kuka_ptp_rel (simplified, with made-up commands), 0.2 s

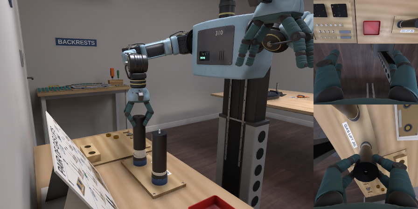R joints 77 31 -92 104 77 -85 94, 420 -70 182, -1 -1 -100, 94 -33 0, 25, tips 20 -20 130, 19 22 130, -19 24 130, -19 -23 131. L joints -37 87 67 126 106 -115 127, 320 372 412, 0 0 -100, 0 -100 0, 112, tips 19 66 131, 19 -66 131, -19 -66 131, -19 66 131. Torso joints 775. Base. Camera 758 632 416, -50 -84 -21, -86 51 0

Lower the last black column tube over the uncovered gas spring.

R: PTP_REL {A1 -0.09, A2 0.05, A3 -0.11, A4 0.01, A5 -0.27, A6 0.08, A7 0.02}
R: GRIP(10.4)
R: SET_middle({middle_x -1.5, middle_y 0.5, middle_z 0.4})
R: SET_ring({ring_x -1.5, ring_y -0.4, ring_z 0.9})
L: PTP_REL {A1 -0.03, A2 0.09, A3 -0.03, A4 -0.07, A5 0.00, A6 0.05, A7 0.00}
